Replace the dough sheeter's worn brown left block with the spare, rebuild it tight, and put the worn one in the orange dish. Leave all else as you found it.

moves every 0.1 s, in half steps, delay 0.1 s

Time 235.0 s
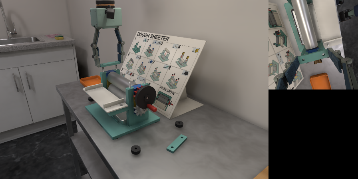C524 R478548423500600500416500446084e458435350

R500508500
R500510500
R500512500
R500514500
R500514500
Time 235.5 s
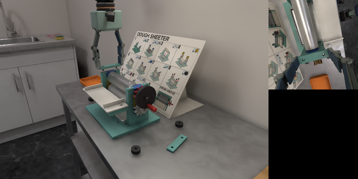C524 R478551423500600499416500446084e459436351

R500514500
R500512500
R500510500
hold
hold
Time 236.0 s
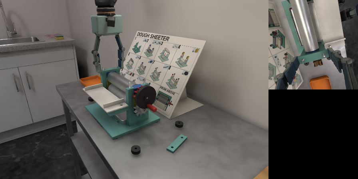C524 R478554423500600500416500446084e459437352

R500504500500500500514
hold
hold
hold
R499490498
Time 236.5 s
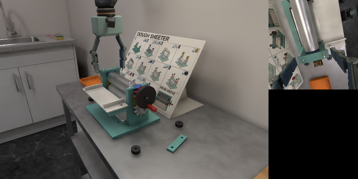C524 R478554423500600500416500446098e459437352

R500474500
R504466495
R511472487
R526480469
R544482448
